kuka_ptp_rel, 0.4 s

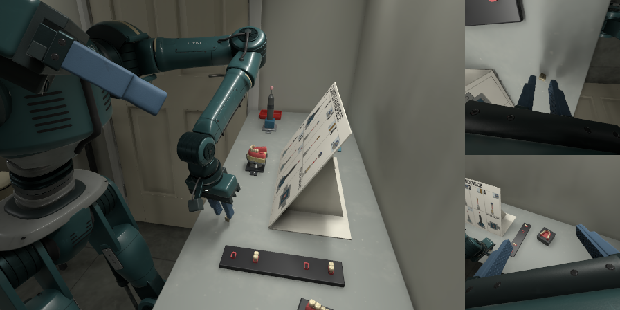R joints 76 55 -29 134 -100 90 25, 412 -164 420, 71 43 -56, 62 -75 21, 110. L joints 97 24 -125 121 -107 80 3, 348 152 39, 13 33 -94, -99 13 -9, 23. Torso joints 442. Base. Camera 603 -406 504, -34 82 -45, 93 38 -1

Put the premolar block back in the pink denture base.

L: PTP_REL {A1 -1.08, A2 4.40, A3 1.67, A4 2.79, A5 -4.13, A6 -1.26, A7 14.77}
